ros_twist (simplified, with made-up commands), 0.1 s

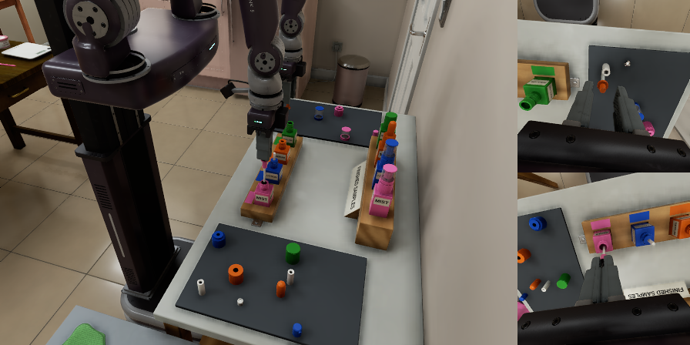R 346 -129 162, -1 0 -100, 1 100 0, 4. L 314 254 107, 0 0 -100, 13 99 0, 31. Base. Camera 524 -780 646, -22 75 -62, 96 29 1

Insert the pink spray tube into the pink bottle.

right_twist: {linear: {x: 0.000, y: -0.003, z: -0.101}, angular: {x: 0.00, y: 0.00, z: 0.00}}
right_gripper: {position: 0.000}
left_twist: {linear: {x: 0.005, y: -0.002, z: -0.066}, angular: {x: 0.00, y: 0.00, z: 0.00}}
left_gripper: {position: 0.031}
cmd_vel: {linear: {x: 0.000, y: 0.000}, angular: {z: 0.00}}
